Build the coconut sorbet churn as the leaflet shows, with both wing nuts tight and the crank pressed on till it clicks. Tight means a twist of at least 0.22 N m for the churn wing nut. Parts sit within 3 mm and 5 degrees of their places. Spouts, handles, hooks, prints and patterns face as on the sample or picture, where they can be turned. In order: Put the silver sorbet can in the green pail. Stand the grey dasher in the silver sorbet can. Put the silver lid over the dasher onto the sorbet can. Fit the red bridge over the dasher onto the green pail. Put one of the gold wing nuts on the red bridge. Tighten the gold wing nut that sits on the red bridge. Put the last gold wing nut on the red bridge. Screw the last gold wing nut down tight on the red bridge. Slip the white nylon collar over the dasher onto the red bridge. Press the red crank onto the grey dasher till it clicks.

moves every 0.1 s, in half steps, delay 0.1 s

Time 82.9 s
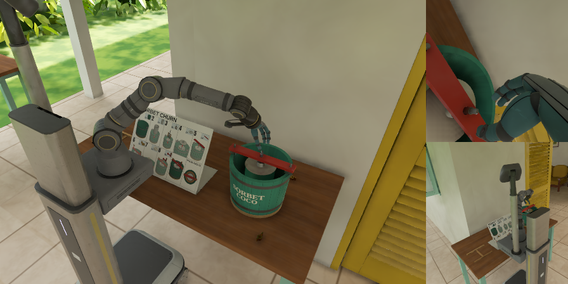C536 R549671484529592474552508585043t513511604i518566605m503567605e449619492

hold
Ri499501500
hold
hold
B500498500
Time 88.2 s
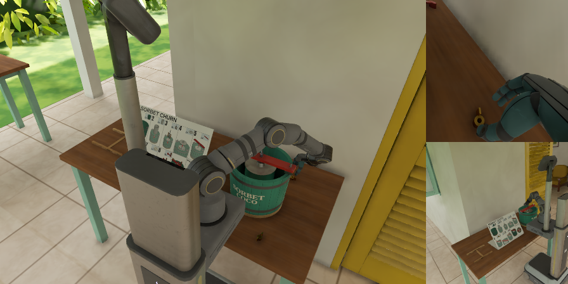C536 R596730514472596501504500600043t513511605i517567605m503567605e550644462

R500506500
hold
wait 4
R501498498
hold
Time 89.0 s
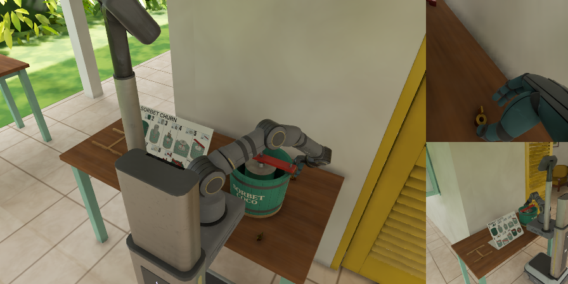C536 R596732514472596501504500600043t513511605i517567605m503567605e551645462

hold
R497512501t500502500i500499500m500499500
R494524503t500508499i500495500m500497499
R493538505t500503500i500499500m500499500
R495544504t500508499i500495499m500497499
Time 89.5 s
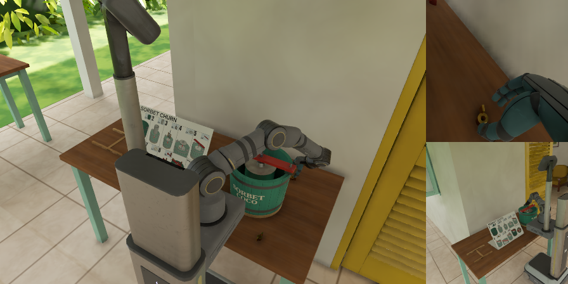C536 R596734515472596501504500600037t513515604i517565605m503566605e551646462

R497542501t500498500i500501500m501500500
R500532500
R500518500m500501501
hold
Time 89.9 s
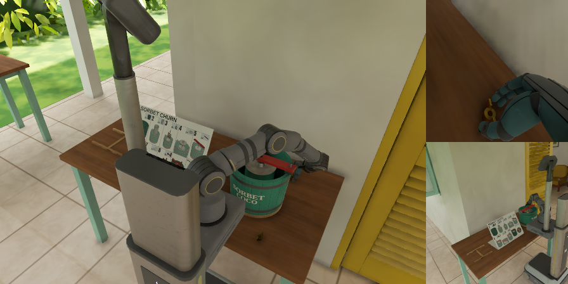C536 R595740515472596501504500600037t513515604i517565605m504565605e552650463

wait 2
R499500502t500503500i500498500m500497499
Rt500505500i500495500m500494499
R499500502501500503500m500495500
R499498502t500504500i500495500m500496500
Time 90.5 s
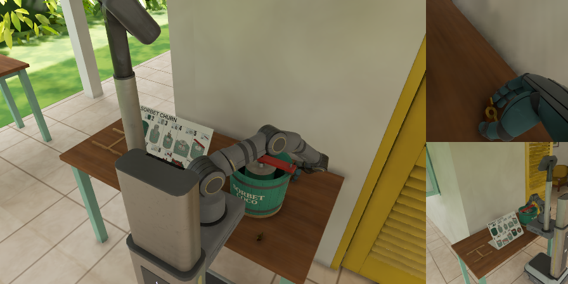C536 R595741515472596501504500600034t513516604i517563605m503563605e552651463

Rt500503500i500496500m500496500
R500498500500500500500t500503500i500496500m500495500
R500500500t500503500i500496500m500495500
R500502500t500503500i500496500m500495500
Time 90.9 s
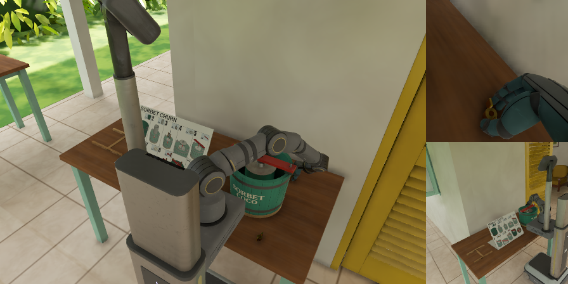C536 R595741515471596501504500600025t513520604i517558605m503558605e552652463

Rt500503500i500495500m500495500
R500502500t500504500i500495500m500495500
R500502500i500495500m500495500
Rt500504500i500495500m500495500
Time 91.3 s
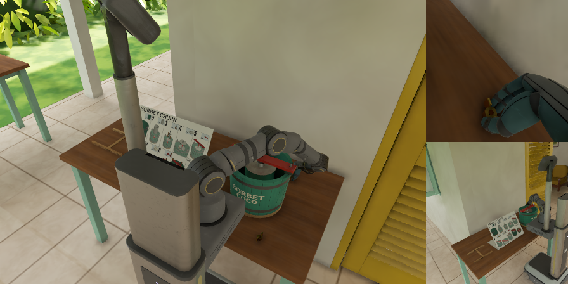C536 R595741515471596501504500600016t513523604i517553605m503552605e552652463

Rt500501500i500499500m500499500
Rt500506498i500497498m500499499
Rt501512496i500494497m500498498
Rt501514496i500492497m500497498
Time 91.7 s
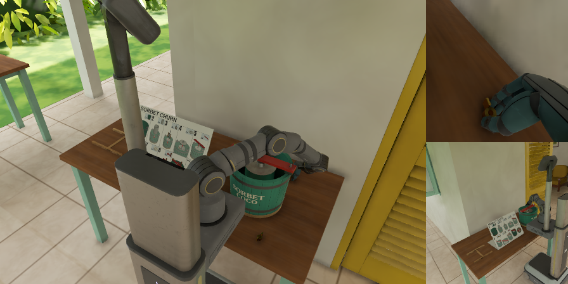C536 R595741515471596501504500600014t513524605i517551605m503549605e552652463

Rm500496498
hold
Ri499491497
hold
R500488500
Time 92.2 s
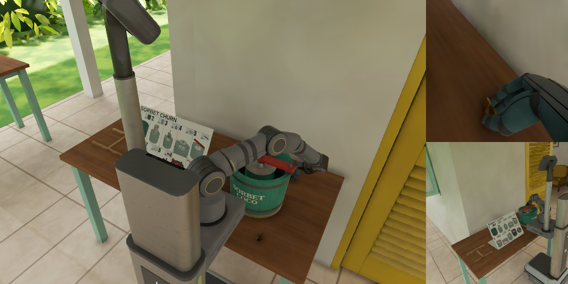C536 R595741515471596501504500600011t513526604i518551605m503549605e552652463

R500468500
R499434497500498500500e486452501
R499400497500496500500e479434500
R496372491500496500500e470416497
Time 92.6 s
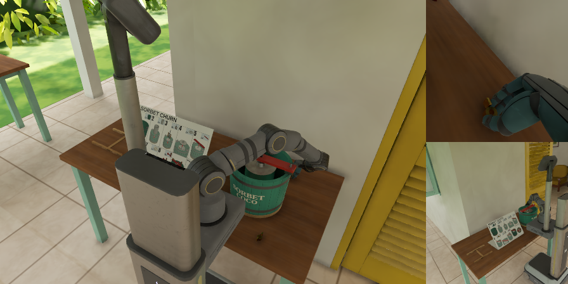C536 R595737515471596501504500600011t513526604i518551605m503549605e552649463

R492354485500494500500
R488346471500494500500
R482346458500492500500
R476352444500492500500
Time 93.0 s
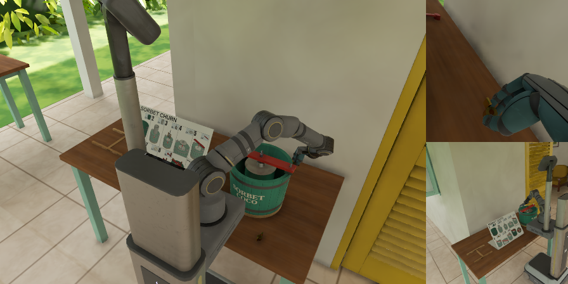C536 R594716513472596501501500600011t513526604i518551605m503549605e546634461

R469362427499492502500
R461376408499492502500
R456392392499492502500
R449408380499492502500
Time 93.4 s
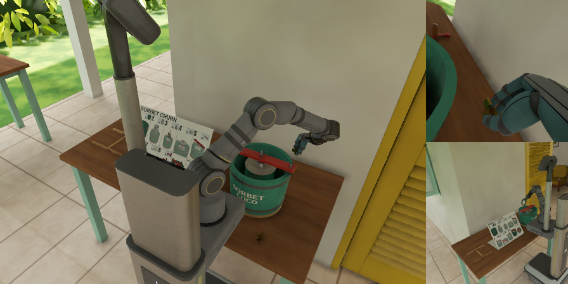C536 R590693502472596500497500600011t513526604i518551605m503549605e538619454

R446420373497492501500
R445434370497492501500
R446450376499492502500
R457474398
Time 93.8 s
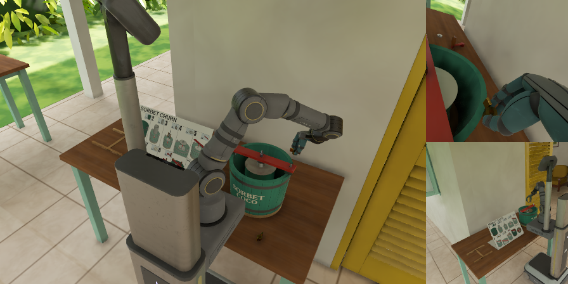C536 R581679483472596498493500600011t513526604i518551605m503549605e527607444

R472502433
R487516466
hold
hold
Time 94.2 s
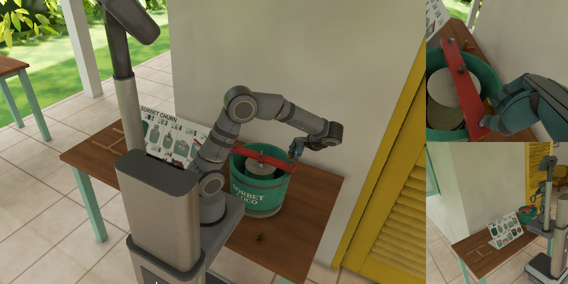C536 R575677469472596498491499600011t513526604i518551605m503549605e522604439

R500504500
hold
hold
R502500501
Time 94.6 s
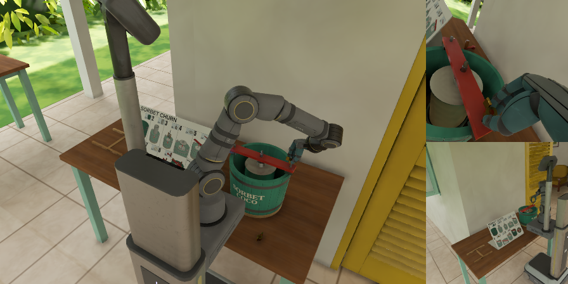C536 R575678469471596498491500600011t513526604i518551605m503549605e522604439

hold
R502502501496500498500
R504506502491500495500
R503510504489500494500
R503512504
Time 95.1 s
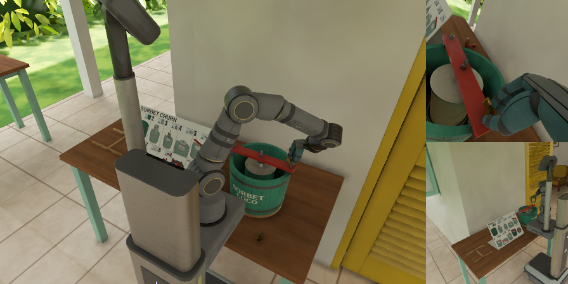C536 R576678469473596495491503600011t513526604i518551605m503549605e522604439

R502514501
R500514500
R500514500
R500514500
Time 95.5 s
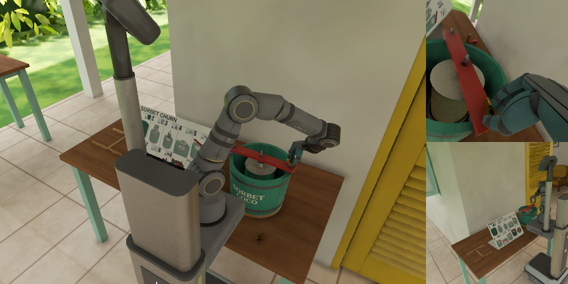C536 R576681469474596493491505599011t513526604i518551605m503549605e522604439

R502512501
hold
R500498500
hold
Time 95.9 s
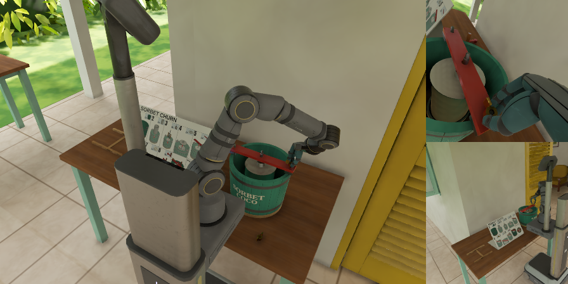C536 R576682469474596493491505599011t513526604i518550605m503549604e523604440

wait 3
Rt503512496
Rt502508498i500494498m501498499
R502498501t500502500i500499500m500499500
Rt500499500i500501500m500501500
Rt500499500i500501500m500502500
R500496500501500498500t500498500i500502500m500503500
R499496502504500488500t500498500i500502500m500503500
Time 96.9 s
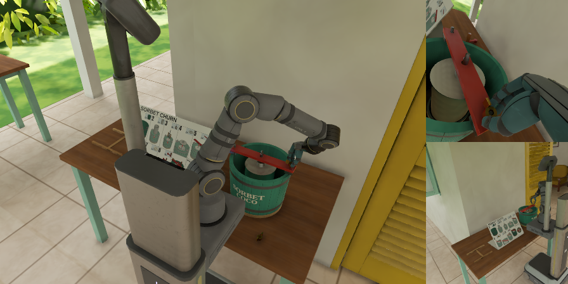C536 R576682469474596493491505599015t513524604i518552605m503551605e523604439

R497494501507500479500t500493500i500508500m500508500
R496494503508498472500t500488500i500513500m500513500
R494494503507498470500t500488500i500514500m500514500
R495494504507498470500t500492500
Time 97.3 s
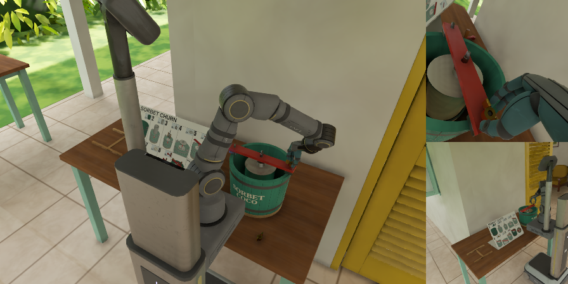C536 R576681469485599496491502600033t512516605i518562605m503561605e519602438

R490496506506500472500
R475498512506500480500
R464500521
R462500536
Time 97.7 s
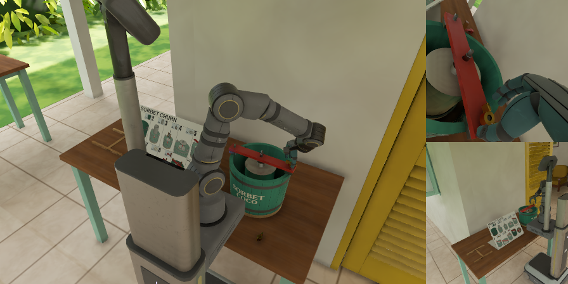C536 R574680471499600500491500600045t512510604i518568605m503568605e511600434

R474500548
R496500554
R520500552
R541500538
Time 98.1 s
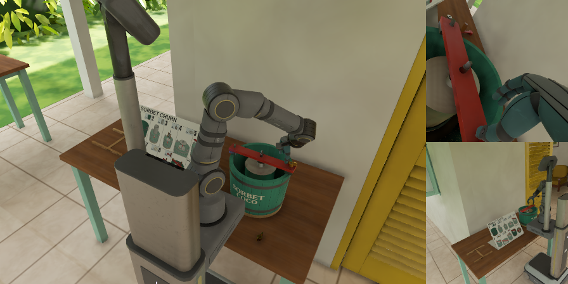C536 R570680478500600500491500600047t513508605i518568605m503568605e508599433

R551500518
R554500493t498504500
R547500471
R530500453
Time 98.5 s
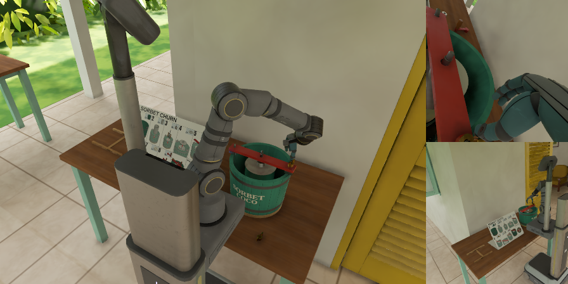C536 R577680480500600500491500600044t516511605i518568605m503568605e514601437

R509502446t496499500
R482502449t496497500
R462502461t498496500
R448500483t499495500
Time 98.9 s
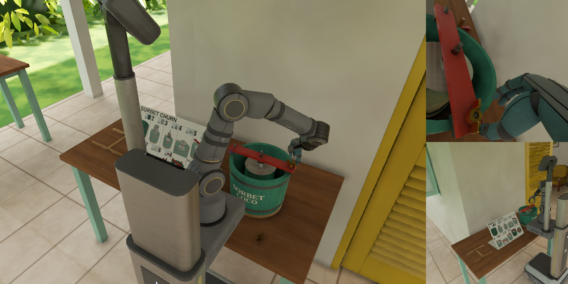C536 R578680472500600500491500600042t510514604i518568605m503568605e515601436

R446500507t501495500
R456500531t503496500
R473500547t504498500
R496500554t505500500
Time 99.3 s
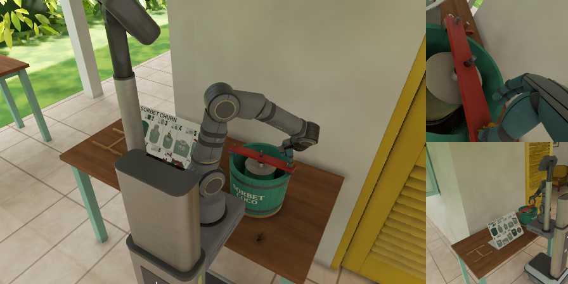C536 R571681473500600500491500600048t508507604i518568605m503568605e508599433

R519500553t505502500
R541500538t504505500
R551500518t502507500
R554500493t500508500
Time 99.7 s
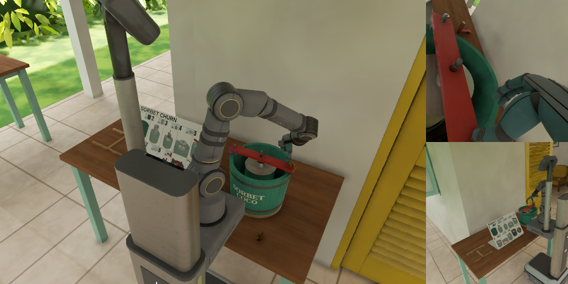C536 R573681481499600500491500600050t516505604i518568605m503568605e511600435

R547500471t497506500
R530502453t495503500
R510502444t494500500
R483502448t494497500
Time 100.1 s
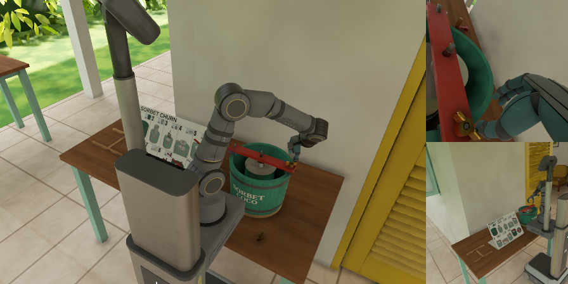C536 R580681477500600500491500600040t516515604i518568605m503568605e516601437

R463500460t496495501
R448500483t498494501
R446500507t500494501
R455500533t502495500
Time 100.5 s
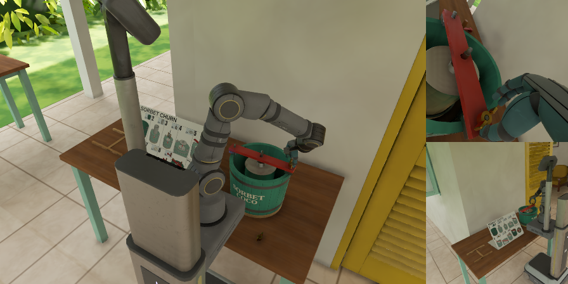C536 R574681471500600500491500600044t508512604i518568605m503568605e511600434

R473500547t504497500
R497500553t506500500
R520500552t506503500
R541502538t505505500
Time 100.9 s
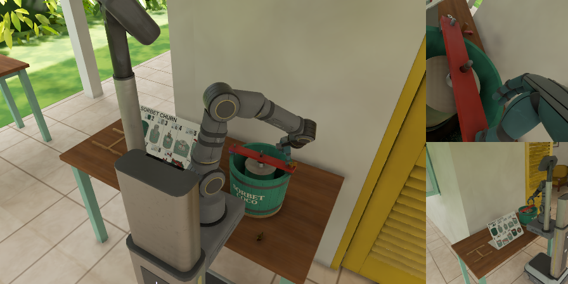C536 R570681478500600500491500600051t512504604i518568605m503568605e508599433

R551502518t502507500
R554500493t499507500
R547500471t496506500
R530500453t495504500
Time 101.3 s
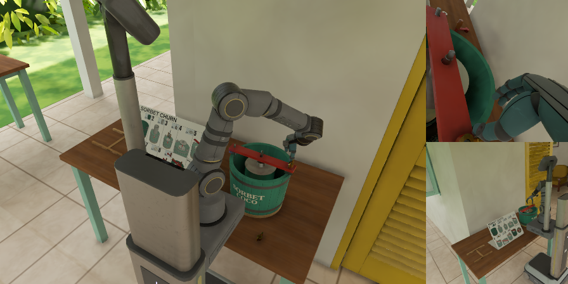C536 R577681480499600500491500600045t518511604i518568605m503568605e514601437

R507502445t494501500
R481502447t495498500
R463502460t496495500
R448500483t498493500
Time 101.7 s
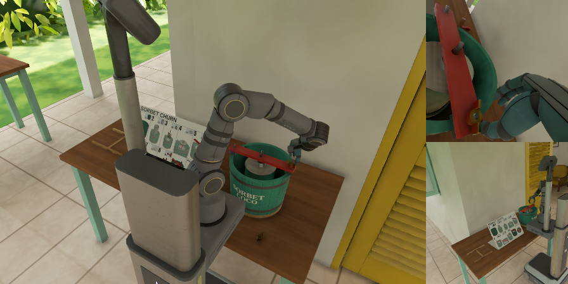C536 R578681473500600500491500600039t511516604i518568605m503568605e515601436

R446500507t500493500
R455500533t502494500
R474500548t504497501
R498500555t506499501
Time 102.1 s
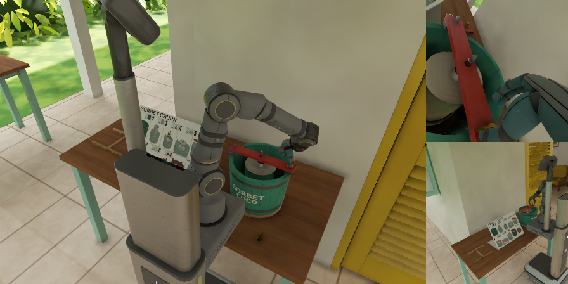C536 R570681474500600500491500600049t508507604i518568605m503568605e508599433

R520500552t506502501
R542500536t505506500
R552500517t502508500
R555500491t499509500
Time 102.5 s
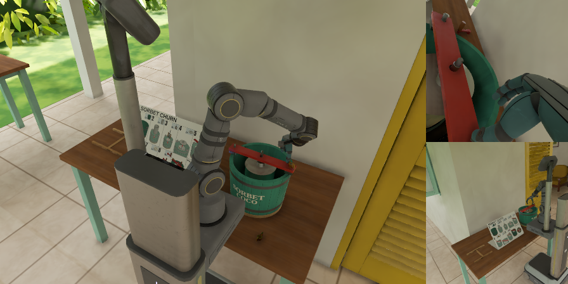C536 R573681481499600500491500600051t517504604i518568605m503568605e511600435

R546500470t496507500
R528502452t494504500
R507502445t494501500
R483502448t494498500
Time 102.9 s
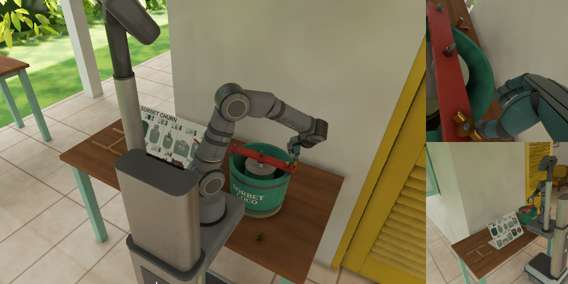C536 R580681477500600500491500600040t515516604i518568605m503568605e516601437

R462500461t496495500
R449502484t498493500
R448500508t501493500
R458500532t503494500
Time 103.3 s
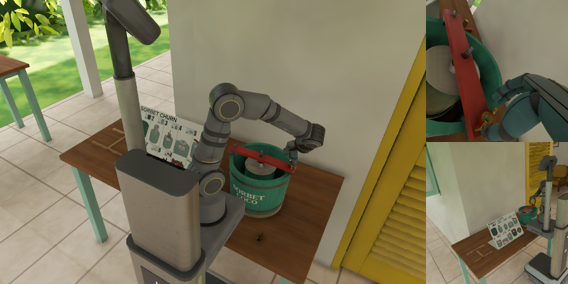C536 R574681471500600500491500600043t508513604i518568605m503568605e512600434

R476502532t505496501
R506506497t506499501
R529510459t506502501
R532508453t504504500
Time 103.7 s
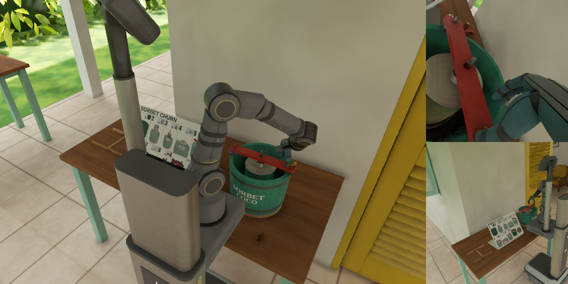C536 R571682474500600500490500600050t512506605i518568605m503568605e508599433

R521504470t501503500
Rt499502500
hold
Rt499501500
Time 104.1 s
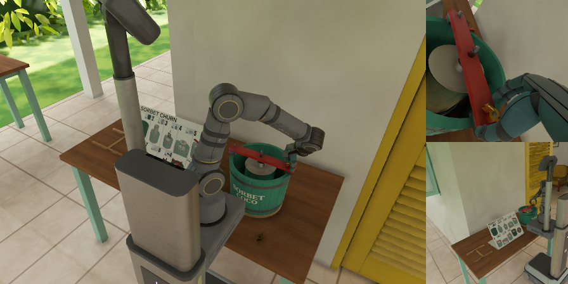C536 R574683468500600500491500600046t513509605i518568605m503568605e511600434

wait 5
R501500503498506499500t500504500i500496500m501497500
R501500503498514499500t500509500i500490500m501491500
R500500504498524499500t500505500i500497500m500499500
R501500503501534498500t501520496i499488498m500494499
